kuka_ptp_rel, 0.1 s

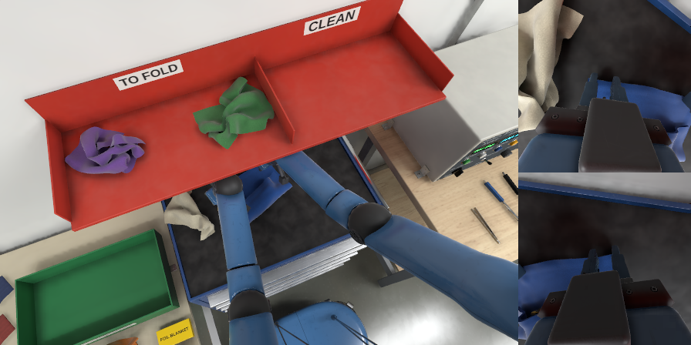R joints -16 43 38 2 -54 -3, 735 -21 21, 43 15 -89, 33 -95 0, 26. L joints -10 27 68 -12 -73 31, 675 157 22, 39 14 -91, 33 -94 0, 26. Torso joints 841. Base. Camera 238 157 991, 42 -14 -90, -37 -93 -2

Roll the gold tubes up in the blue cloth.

R: PTP_REL {A1 0.00, A2 0.65, A3 -1.44, A4 0.02, A5 0.78, A6 -0.02}
L: PTP_REL {A1 0.00, A2 0.01, A3 -0.20, A4 -0.01, A5 0.17, A6 0.04}
